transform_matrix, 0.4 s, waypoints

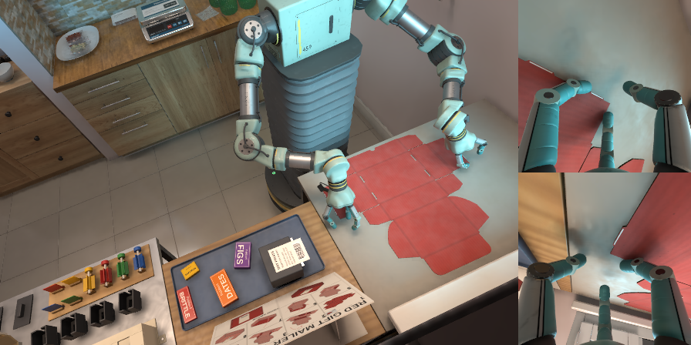R 593 -182 802, 47 -6 -88, 23 97 5, 56, tips 0 -39 146, 24 20 144, -33 19 147. L 581 356 800, 26 47 -84, 38 75 54, 56, tips 0 39 147, 31 -12 145, -34 -12 146. Base. Camera 934 -502 1802, -56 12 -82, 41 90 -16
right matrix: -0.852 0.226 0.473 0.593 0.223 0.973 -0.063 -0.182 -0.474 0.051 -0.879 0.802; gripper: 0.056; thumb: 0.000 -0.039 0.146; index: 0.024 0.020 0.144; middle: -0.033 0.019 0.147
left matrix: -0.887 0.383 0.258 0.581 0.461 0.753 0.470 0.356 -0.014 0.536 -0.844 0.800; gripper: 0.056; thumb: 0.000 0.039 0.147; index: 0.031 -0.012 0.145; middle: -0.034 -0.012 0.146
base: 0.000 0.000 0.000

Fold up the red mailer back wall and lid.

right matrix: -0.857 0.227 0.463 0.510 0.218 0.973 -0.072 -0.214 -0.466 0.039 -0.884 0.797; gripper: 0.071; index: 0.050 0.022 0.148
left matrix: -0.883 0.398 0.247 0.499 0.469 0.752 0.464 0.326 -0.001 0.526 -0.851 0.792; gripper: 0.073; thumb: 0.000 0.039 0.146; index: 0.040 -0.029 0.148; middle: -0.036 -0.028 0.148
